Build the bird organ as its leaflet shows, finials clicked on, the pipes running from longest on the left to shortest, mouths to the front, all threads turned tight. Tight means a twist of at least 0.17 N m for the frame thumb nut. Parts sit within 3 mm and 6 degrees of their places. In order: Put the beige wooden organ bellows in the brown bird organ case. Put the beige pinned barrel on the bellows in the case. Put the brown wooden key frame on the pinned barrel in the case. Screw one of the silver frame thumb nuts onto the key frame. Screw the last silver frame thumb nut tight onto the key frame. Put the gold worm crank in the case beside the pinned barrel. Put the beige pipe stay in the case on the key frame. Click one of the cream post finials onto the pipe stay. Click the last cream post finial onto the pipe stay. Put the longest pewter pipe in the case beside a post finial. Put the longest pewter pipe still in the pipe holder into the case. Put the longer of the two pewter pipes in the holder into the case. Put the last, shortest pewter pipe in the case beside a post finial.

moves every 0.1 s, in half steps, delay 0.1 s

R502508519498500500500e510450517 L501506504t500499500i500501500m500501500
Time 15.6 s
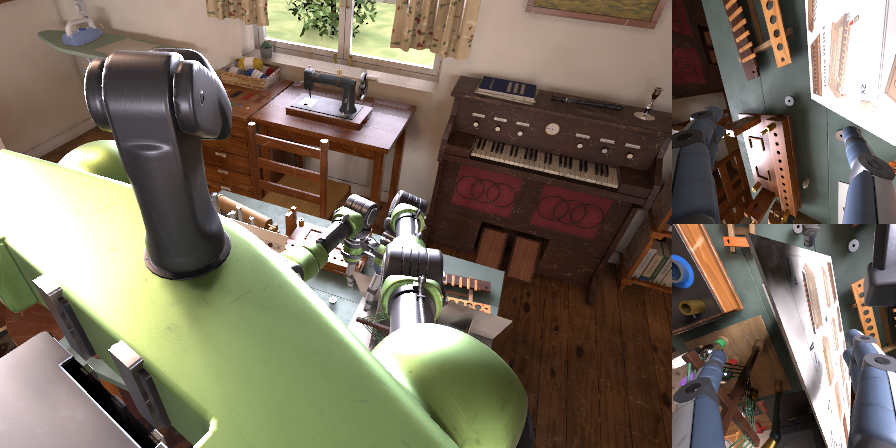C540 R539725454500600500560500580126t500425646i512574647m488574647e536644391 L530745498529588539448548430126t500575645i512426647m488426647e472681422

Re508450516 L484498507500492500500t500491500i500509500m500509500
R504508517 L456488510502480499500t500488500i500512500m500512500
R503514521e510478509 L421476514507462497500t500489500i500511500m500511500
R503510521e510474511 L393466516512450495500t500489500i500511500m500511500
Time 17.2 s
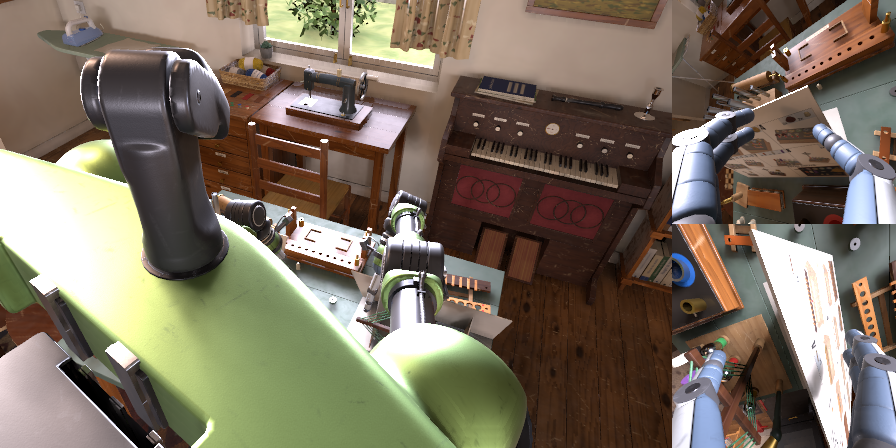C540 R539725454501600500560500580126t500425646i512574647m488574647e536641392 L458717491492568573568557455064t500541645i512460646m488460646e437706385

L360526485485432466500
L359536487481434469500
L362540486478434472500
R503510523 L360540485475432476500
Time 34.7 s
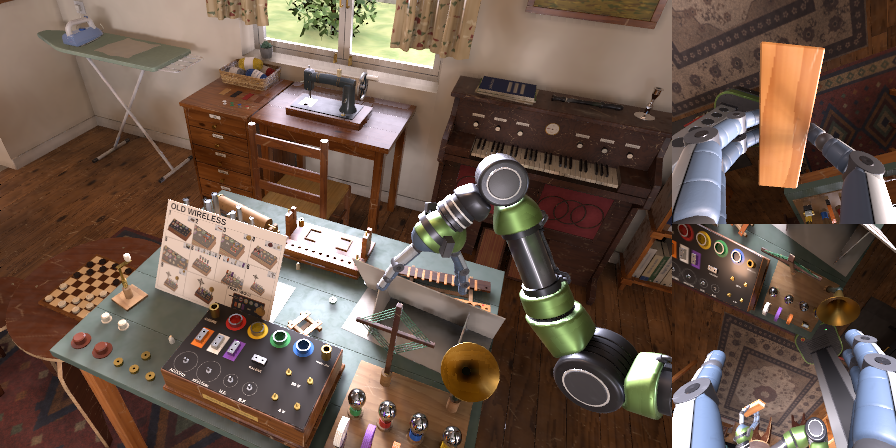C540 R543653392492599494599509515126t500425645i512574647m488574647e605660352 L498727237500600500430500571043t500530645i512470646m488470646e579707243

B501448584
B501451582
B500451580
B499451576
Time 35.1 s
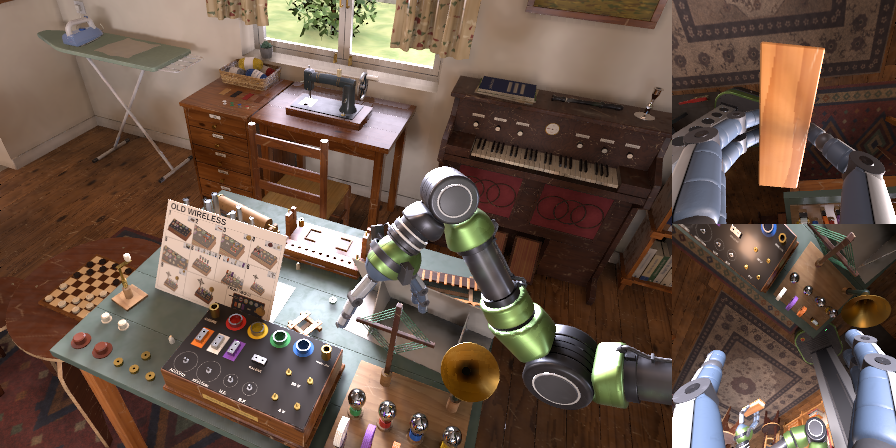C540 R525654376495600493592508539126t500425645i512574647m488574647e600661358 L521729216501600501414500552043t500530645i512470646m488470646e604707245

B499452572
B499455567
B499460563
B499465558
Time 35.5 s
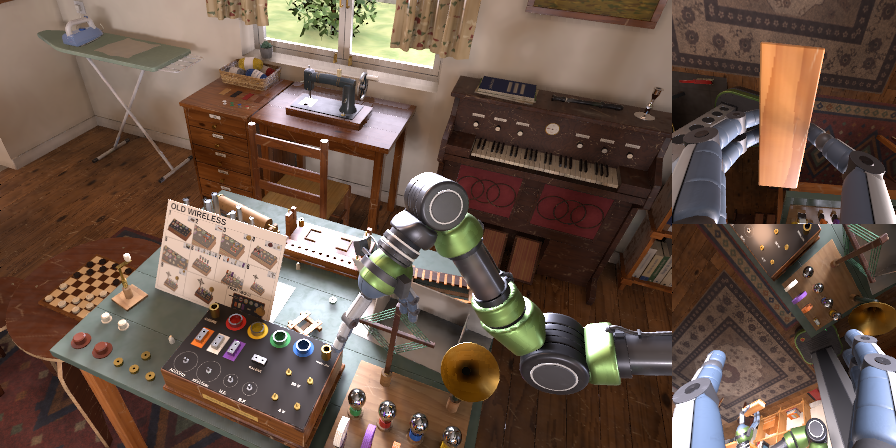C540 R521654368495599491582509557126t500425645i512574647m488574647e595661362 L549728209500600500406500533043t500530645i512470646m488470646e624706252

B499469552
B499472545
B499475538
B499480531
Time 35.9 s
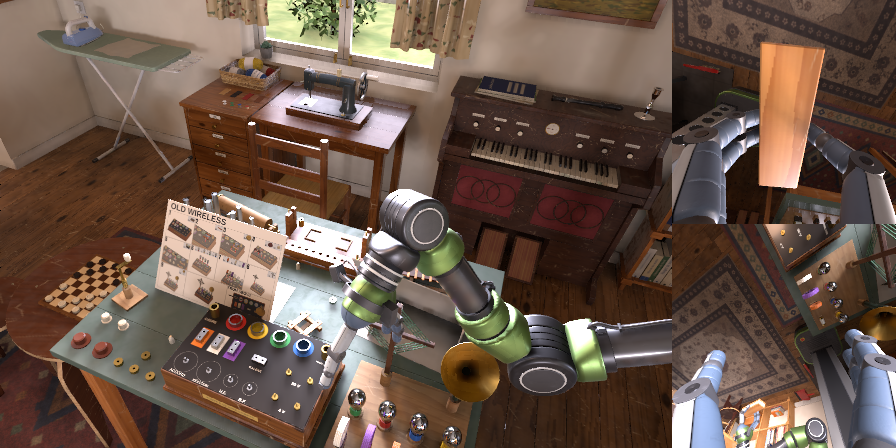C540 R515654355497600491572509568126t500425645i512574647m488574647e591661362 L567728203500600500402500518043t500530645i512470646m488470646e636706259

B499485524
B500490517
B500494509
hold
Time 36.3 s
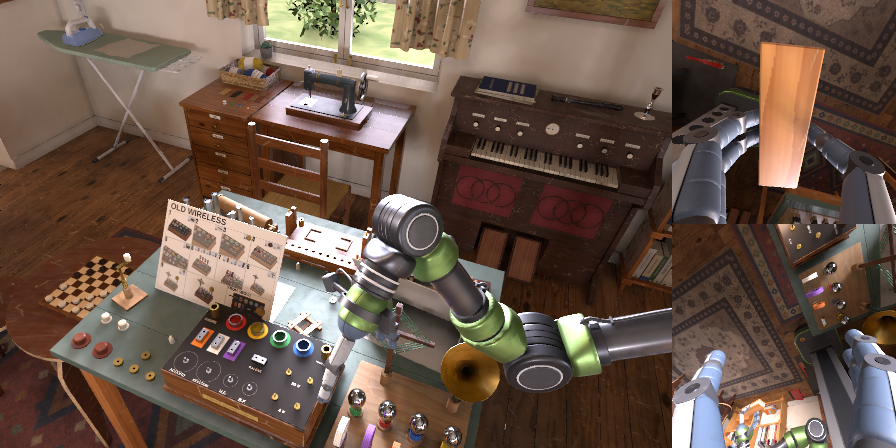C540 R514654352497599490568509573126t500425645i512574647m488574647e588661363 L576728203500600500401500512043t500530645i512470646m488470646e641706263

B500497500
B500493500
B500488500
B500484500
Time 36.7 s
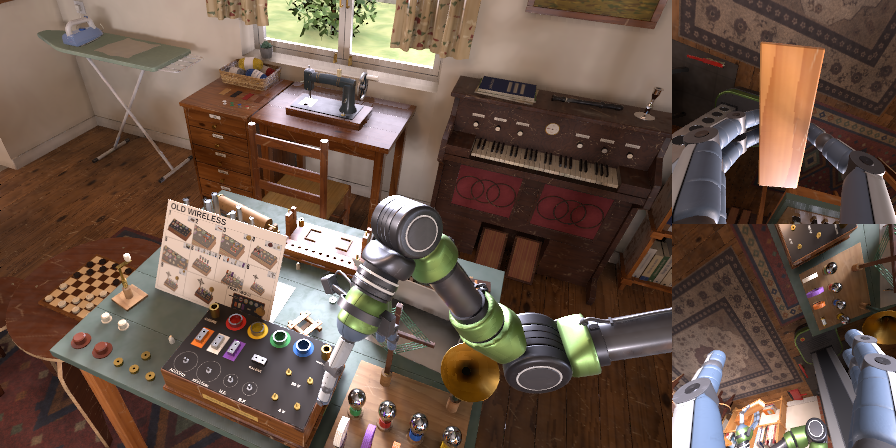C540 R514654352498600491568508573126t500425645i512574647m488574647e588661364 L576728203500600500401500512043t500530645i512470646m488470646e642706264

B500480500
B500476500
B500473500
B500469500
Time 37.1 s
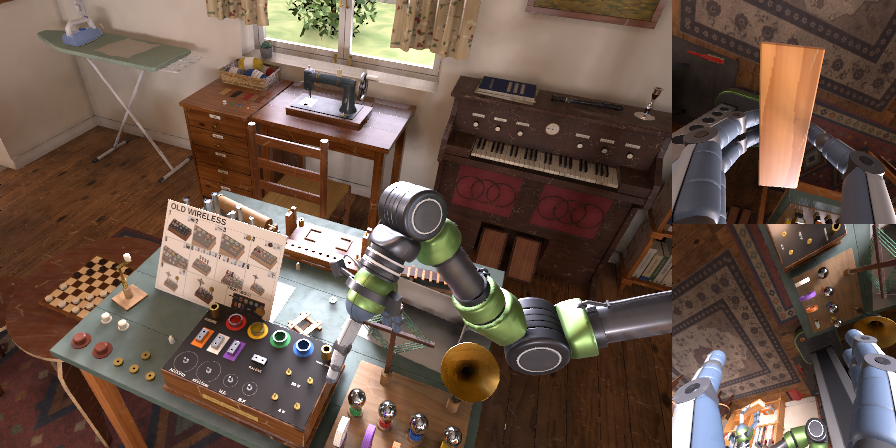C540 R518654361498600490568509573126t500425645i512574647m488574647e591661372 L580728212500600500401500512043t500530645i512470646m488470646e645706272

B500466500
B500462500
B500459501
B500455501
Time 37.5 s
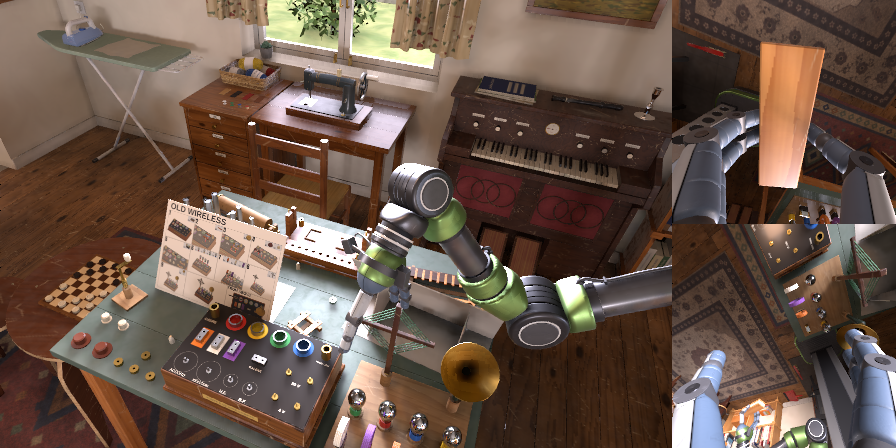C540 R522654375498600491568509573126t500425645i512574647m488574647e596661385 L585728226500600500401500512043t500530645i512470646m488470646e650706285

B500452500
B500449500
B500446500
B500443500
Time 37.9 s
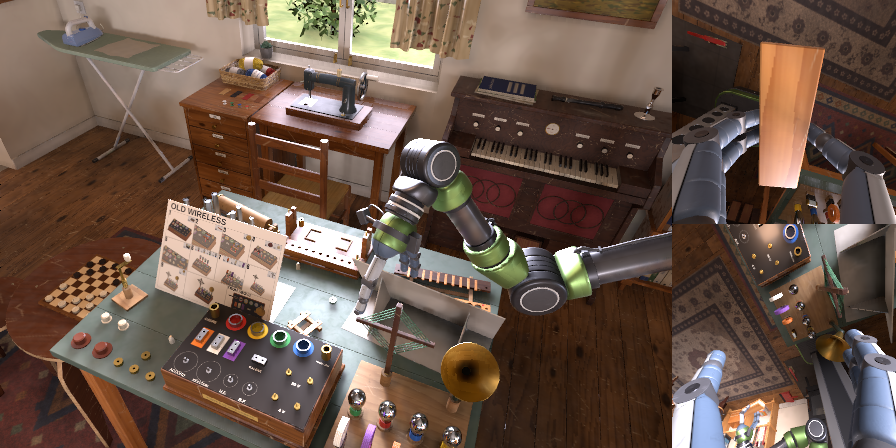C540 R530654395498600490568509573126t500425645i512574647m488574647e603661404 L592728246500600500401500511043t500530645i512470646m488470646e657706304

B500441500
B500438501
B500436501
B500434500
